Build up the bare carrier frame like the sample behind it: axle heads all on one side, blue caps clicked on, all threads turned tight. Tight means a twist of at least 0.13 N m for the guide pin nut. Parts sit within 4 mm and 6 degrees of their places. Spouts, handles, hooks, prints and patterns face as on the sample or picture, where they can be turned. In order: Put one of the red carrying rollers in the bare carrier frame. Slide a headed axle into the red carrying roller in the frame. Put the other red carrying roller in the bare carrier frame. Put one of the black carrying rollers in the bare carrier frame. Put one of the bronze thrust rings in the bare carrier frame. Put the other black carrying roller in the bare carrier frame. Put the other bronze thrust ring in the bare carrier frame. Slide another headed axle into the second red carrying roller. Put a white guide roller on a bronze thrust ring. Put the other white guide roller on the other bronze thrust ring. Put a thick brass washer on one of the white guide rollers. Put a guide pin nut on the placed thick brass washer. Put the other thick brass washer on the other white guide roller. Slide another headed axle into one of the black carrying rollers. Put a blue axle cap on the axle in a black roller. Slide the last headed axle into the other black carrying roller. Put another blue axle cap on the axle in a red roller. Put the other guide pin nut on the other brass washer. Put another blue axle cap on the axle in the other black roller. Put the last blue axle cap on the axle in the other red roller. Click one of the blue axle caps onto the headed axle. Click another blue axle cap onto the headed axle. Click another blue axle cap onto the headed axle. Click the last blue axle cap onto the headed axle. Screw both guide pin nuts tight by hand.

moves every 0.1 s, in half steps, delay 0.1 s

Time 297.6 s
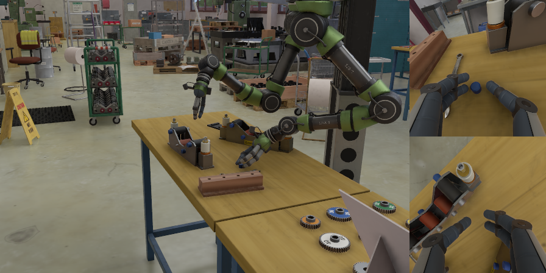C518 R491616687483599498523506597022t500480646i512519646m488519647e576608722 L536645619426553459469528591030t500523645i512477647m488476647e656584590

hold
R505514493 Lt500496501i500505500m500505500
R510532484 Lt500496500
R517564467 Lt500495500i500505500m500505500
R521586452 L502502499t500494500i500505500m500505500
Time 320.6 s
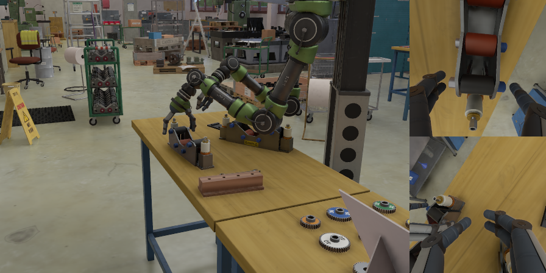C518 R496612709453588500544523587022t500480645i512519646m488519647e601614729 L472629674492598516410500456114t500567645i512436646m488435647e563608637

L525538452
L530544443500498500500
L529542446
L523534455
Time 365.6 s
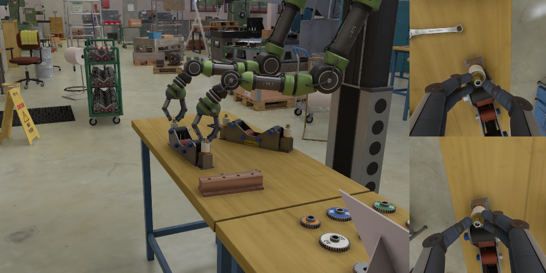C518 R466619689492600498593509535018t500481646i512515646m488517647e573564713 L501619619489599500401489488018t500518645i512482647m488484646e611563618

hold
R502498499502486499500 L502498499502486499500
R502498499504450500500 L502498499506450499500
R499498498507412501500 L500498500509412500500
R499498498510382502500 L497498499511382499500
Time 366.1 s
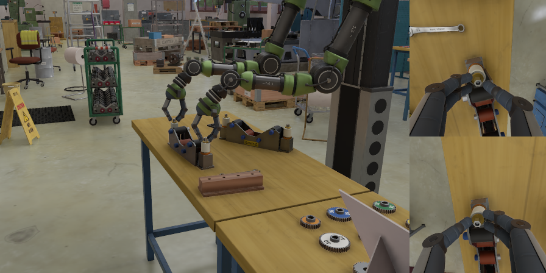C518 R466620689492600498590508542019t500481646i512517646m488517647e572563714 L501619619490599500403490480019t500519645i512482647m488483647e610563619

R496496497509368505500 L495498498512368501500
R496496495509360505500 L493496495512360501500
R496496493509358505500 L495496494512358501500
R498496492511356504500 L496496493513356500500
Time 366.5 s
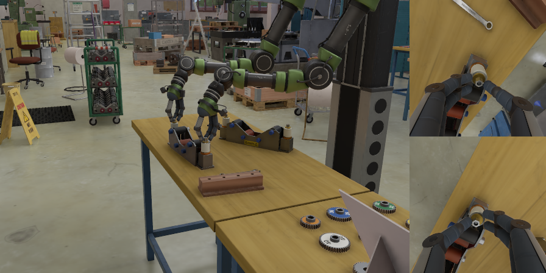C518 R466620689492600499543504590019t500481646i512517646m488517647e564560715 L500620619490600501438494422019t500519645i512482647m488483647e603560622

R500496491511356504500 L501496493513356500500
R503496492510358502500 L503496492513356500500
R505494493510358502500 L505494491513358498500
R508496494512358501500 L505494491513358498500
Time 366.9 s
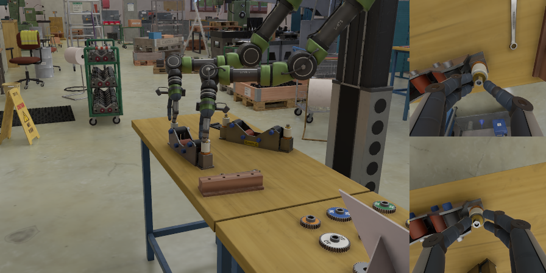C518 R465620688491600499464498593019t500481646i512517646m488517647e550552714 L499620618489599501513502401019t500519645i512482647m488483647e589551624

R510496493512358501500 L507494492514358497500
R510496493512358501500 L509496491514358497500
R510494493512358501500 L512496492514358497500
R512494497513358503500 L513496494514358497500
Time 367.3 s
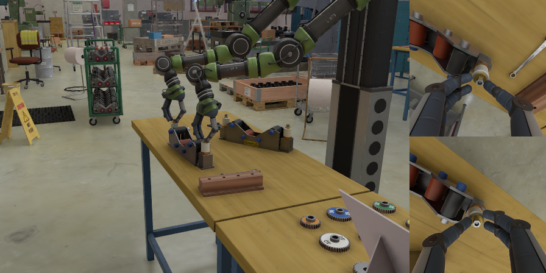C518 R466620687491600498408492539019t500481646i512517646m488517647e538541709 L499620618489599500580509441019t500519645i512482647m488483647e576540622

R513496498513358503500 L513496496515358499500
R513496500514356502500 L513496498515358499500
R512496501514356502500 L513496498515358499500
R513496503514358502500 L512498501515358499500
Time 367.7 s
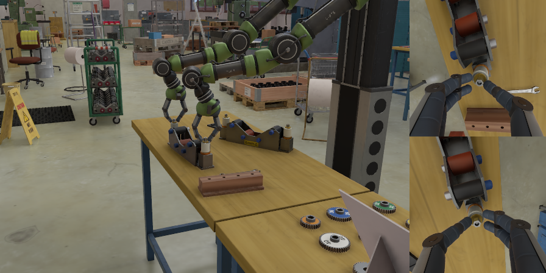C518 R466620687491600497405490471019t500481646i512517646m488517647e537538702 L500620617489599499599511507019t500519645i512482647m488483647e573537616

R511498504513358503500 L510498502515358499500
R509498505513358505500 L509498505515358499500
R508498507513358505500 L509498505518358500500
R505496506515358504500 L508498507518358500500
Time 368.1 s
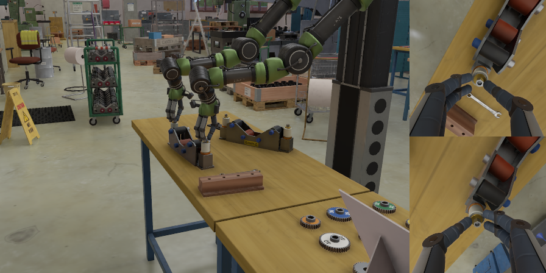C518 R467620687492600497465494407019t500481646i512517646m488517647e547547700 L501620617489599498555507583019t500519645i512482647m488483647e583546611

R504498509515358504500 L508498507516358501500
R504498507515358504500 L504498509516358501500
R502498508513364505500 L503498510516366501500
R501496506509402505500 L502498508512404501500
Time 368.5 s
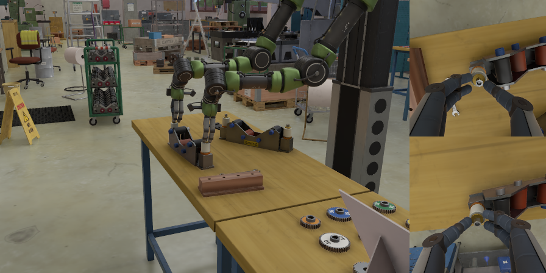C518 R468620688492600497543501410019t500481646i512517646m488517647e561557704 L502620618490599499479499598019t500519645i512482647m488483647e597557611

L502498504507446501500
R501498502502480504500
hold
hold
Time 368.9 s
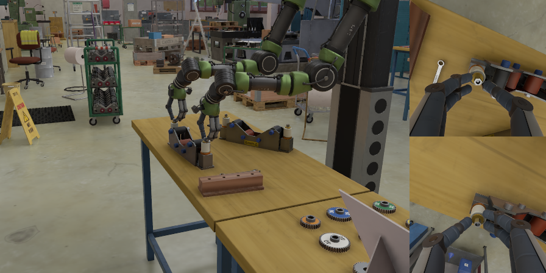C518 R468619689491600498577505436019t500481646i512517646m488517647e568561707 L502619619490599500440494580019t500519645i512482647m488483647e604561613

R502498499500500500500
hold
hold
L503498501
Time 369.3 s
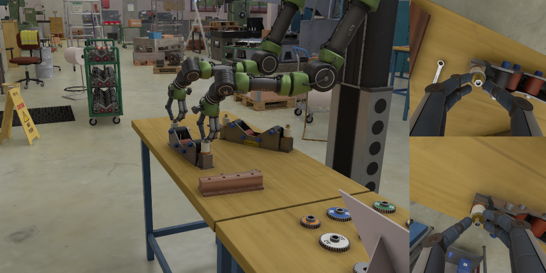C518 R467620689491600498577506436019t500481646i512517646m488517647e568561707 L502620619490599500440494580019t500519645i512482647m488483647e604561613

hold
hold
hold
R502498499500496500500t500504500i500496500m500496500 L503498501500496500500t500496500i500505500m500505500
R503498501500490500500t500505500m500495500 L503498501501490502500t500495500
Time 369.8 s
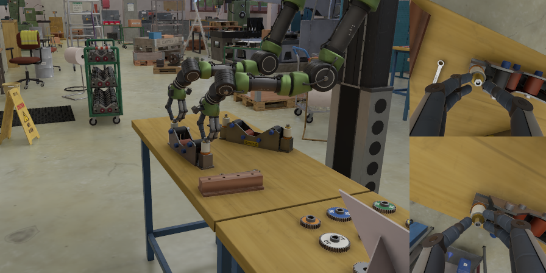C518 R467620689491600498577506436019t500481646i512517646m488517647e568561707 L502620619490599500440494580019t500519645i512482647m488483647e604561613

R503498501500486500500t500505500i500495500m500495500 L503500501501486502500i500505500m500506500
R503498501502484499500t500505500i500495500m500495500 L503500501501486502500t500495500i500506500m500506500
R502498499503486501500t500505500i500495500m500495500 L503500501503486501500t500495500i500506500m500506500
R502500499503486501500t500501500i500495500m500495500 L503500501503486501500t500501500i500506500m500506500
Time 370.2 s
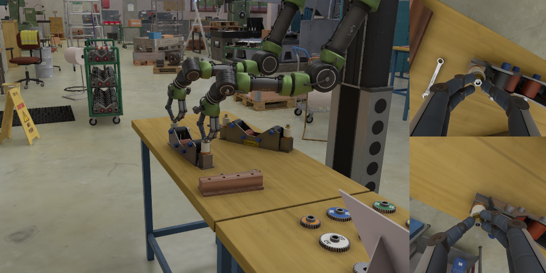C518 R467620689492600498581506442008t500487646i512512647m488512647e569561708 L502619619489599500435493575008t500513646i512488647m488490647e606561613

Rt500499500i500495500m500500499 Lt500499499i500503498m500501499
R504500498500500500500i500495500m500500499 L503502501500500500500t500495498i500505497m500502498
R504500498495540498500t500504499i500499500m500497499 L502502499496540500500t500493498i500506497m500502498
R505500496492582497500t500508498i500498499m500495499 L503500496489582501500t500493498m500503499
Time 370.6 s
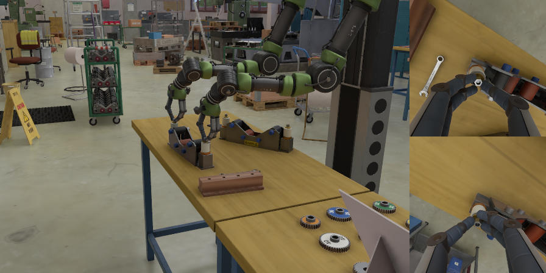C518 R467620689491600498583506445006t500486646i512506647m488511647e569562708 L502620619489599500432492573004t500513645i512489647m488493646e607562614

R505498496490616498500m500494499 L504498494487616500500t500493498i500507498m500503499
R504498494490630498500t500506498i500499499 L503498492487630500500t500493497m500503499
R504498494490636498500t500506497m500494498 L503498492487634500500t500492497i500509497
R501498493489636496500t500506497i500499499m500493497 L500498491487636500500
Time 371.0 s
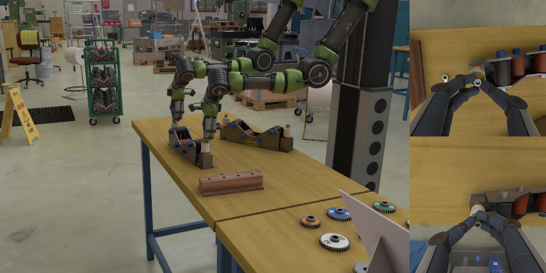C518 R468620688491600497537500407003t500488646i512505646m488511647e562557704 L502620618489599499486500599001t500511645i512489647m488497644e598557612

R501498493489636496500t500507497i500499499m500492497 L498498492487636500500
R499498494489636496500t500508497i500498499 L496496493487636500500
R498496496491636495500t500509497i500498499m500491497 L496496493486636498500
R498496496488636495500 L496496495486636498500
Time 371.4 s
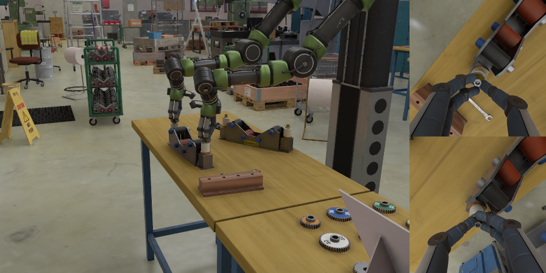C518 R468620687490600497462494408001t500488645i512504645m488510647e549548700 L502620618488599500558508581001t500511645i512490647m488497644e585548611

R496496497488636495500 L496496495484636499500
R496496497487636495500t500508497m500491496 L495496498484634499500
R496496500487638495500 L495496498485634501500
R496496502487638495500 L496496500485636501500
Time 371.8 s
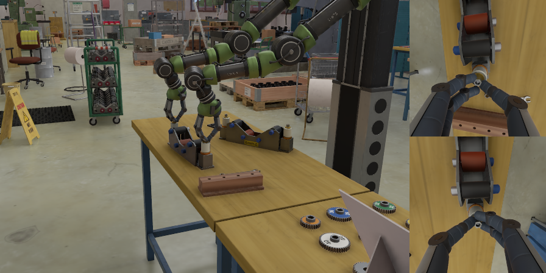C518 R467620686491600498409491459001t500489646i512503644m488510647e537538701 L501620617488599500598511518001t500511645i512490647m488497644e574538615

R496496502487638497500 L496496500483636502500
R497496504487636497500 L495496503483636502500
R497496504487636497500 L495498504483636502500
R498496505486636498500 L497498504483636502500
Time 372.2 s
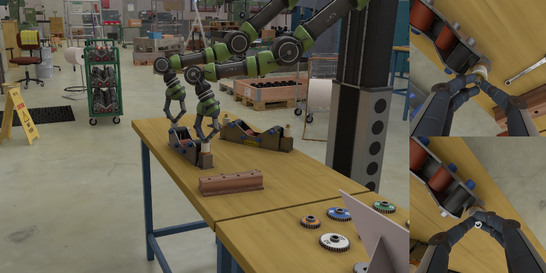C518 R466620686491600499406492534001t500489646i512503644m488510647e536539707 L500620617489599501583510445001t500511645i512490647m488497644e575539621

R498498505486638498500 L498498505483636502500
R501498506486638498500 L499498507481636503500
R504498507486638498500 L501498506482638504500
R504498507486638498500 L503500505484638503500
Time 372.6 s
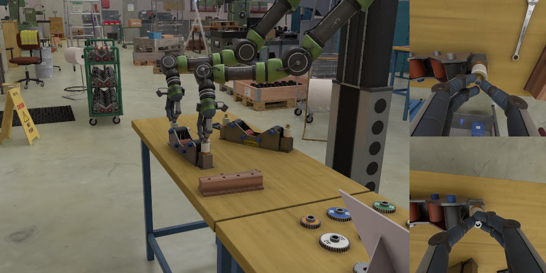C518 R465620687492600499456497590001t500488646i512503644m488510647e546549713 L500620618490599501522503403001t500512645i512490647m488497644e585548624

R505498506487638500500 L503500505484638503500
R505498506487636500500 L505500506484636503500
R507498505487636500500 L506500504484636503500
R509498505487636500500 L506502504485636505500
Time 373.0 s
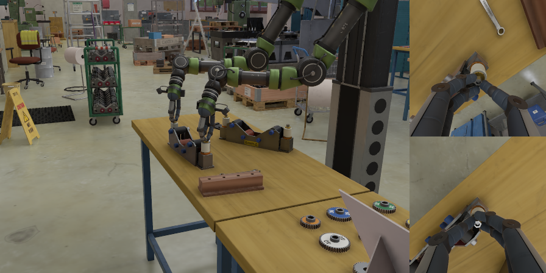C518 R465620688493600499531503595001t500488646i512503644m488510646e560558715 L500619619490600501448496415001t500512646i512490646m488497644e599558623

R508498503488634499500 L508502503485634505500t500491496i500507498m500501500
R510498502489626501500 L507500501487626506500
R506498499492594502500 L504500500490594507500
R504496498495556504500 L502500499494556505500
